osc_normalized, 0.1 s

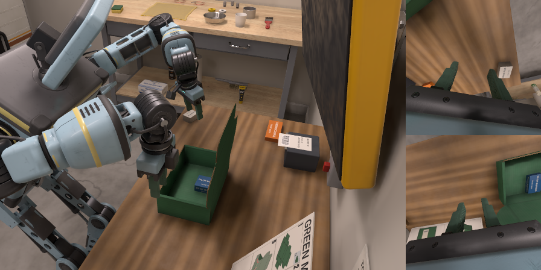R 550 -207 226, -1 -1 -100, -2 100 -1, 32. L 480 275 127, 13 18 -98, -79 61 0, 59. Base. Camera 802 -722 803, -22 77 -60, 95 30 3

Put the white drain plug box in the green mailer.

[0.000, 0.000, 0.000, 0.000, 0.000, 0.000, 0.41, -0.068, 0.142, -0.016, 0.003, 0.004, 0.102, -0.07, 0.000, 0.000, 0.000]
